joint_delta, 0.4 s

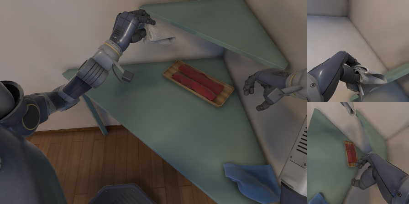R joints 39 80 -42 71 82 -96 -29, 574 -221 323, 3 4 -100, 58 81 5, 42, tips 15 18 124, 24 75 126, 7 76 125, -10 40 66, -22 39 59. L joints 40 49 -61 128 -24 -60 50, 537 148 445, 95 0 -30, -30 0 -95, 6, tips 12 -29 125, 23 -51 126, 3 -51 126, -10 -43 56, -22 -41 51. Torso joints 553. Base. Camera 144 -233 776, 42 42 -81, 66 -75 -5

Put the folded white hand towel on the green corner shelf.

R500500500501500500500501t500499500i500500500m500500500r500500500l500500500 L465543536368481592556494t505473491i497511495m502512493r500500500l500500500 B500500500
